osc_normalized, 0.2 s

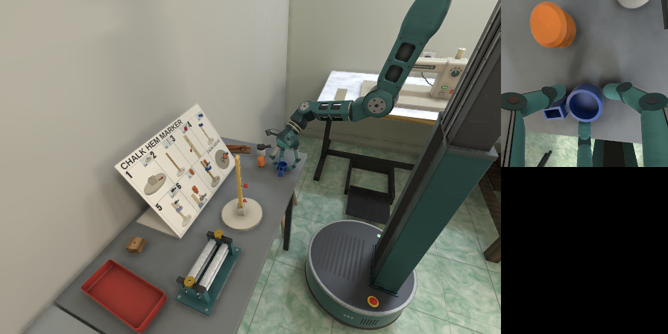R 427 55 803, 9 23 -97, -55 -80 -24, 56, tips 0 -36 152, 31 18 152, -32 18 152. Base. Camera 165 836 1462, 37 -68 -63, -90 -43 -5

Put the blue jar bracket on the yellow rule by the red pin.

[-0.008, 0.002, 0.006, 0.000, 0.000, 0.000, 0.31, 0.000, 0.021, -0.001, -0.021, -0.010, 0.000, 0.020, -0.012, 0.000, 0.000, 0.000, 0.000]
